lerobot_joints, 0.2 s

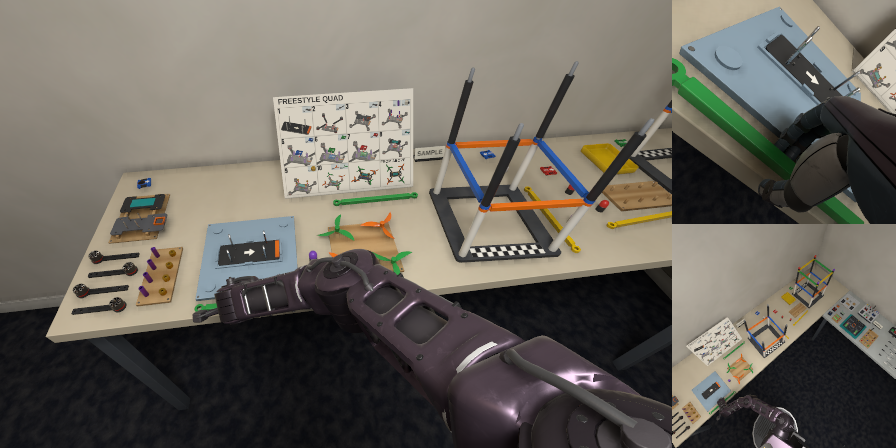R joints 59 2 -108 49 30 -53 99, 569 5 774, 0 1 -100, 97 -26 0, 27, tips 13 20 104, 17 59 105, 3 59 105, -10 60 102, -24 61 92. Torso joints 759. Base. Head -23 47. Camera 125 -32 1480, 63 -26 -73, -39 -92 0
{"j1.pos": 58.7, "j2.pos": 2.2, "j3.pos": -107.8, "j4.pos": 49.4, "j5.pos": 29.8, "j6.pos": -52.9, "j7.pos": 98.8, "grip.pos": 34, "thumb_x.pos": 12.9, "thumb_y.pos": 19.6, "thumb_z.pos": 104.2, "index_x.pos": 17.4, "index_y.pos": 59.5, "index_z.pos": 105.1, "middle_x.pos": 3.1, "middle_y.pos": 59.2, "middle_z.pos": 105.3, "ring_x.pos": -10.2, "ring_y.pos": 60.2, "ring_z.pos": 102.0, "little_x.pos": -23.6, "little_y.pos": 61.1, "little_z.pos": 92.0, "t1.pos": 759.4, "forward.pos": 0.0, "left.pos": 0.0, "turn_left.pos": 0.0, "pan.pos": -22.8, "tilt.pos": 47.1}

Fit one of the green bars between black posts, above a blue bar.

{"j1.pos": 58.6, "j2.pos": 2.1, "j3.pos": -107.8, "j4.pos": 49.2, "j5.pos": 29.6, "j6.pos": -52.8, "j7.pos": 98.8, "grip.pos": 34, "thumb_x.pos": 13.0, "thumb_y.pos": 19.3, "thumb_z.pos": 104.3, "index_x.pos": 17.3, "index_y.pos": 59.6, "index_z.pos": 105.1, "middle_x.pos": 3.1, "middle_y.pos": 59.1, "middle_z.pos": 105.3, "ring_x.pos": -10.2, "ring_y.pos": 60.1, "ring_z.pos": 102.0, "little_x.pos": -23.6, "little_y.pos": 61.0, "little_z.pos": 92.0, "t1.pos": 759.4, "forward.pos": 0.1, "left.pos": -0.2, "turn_left.pos": 0.0, "pan.pos": -22.8, "tilt.pos": 47.2}
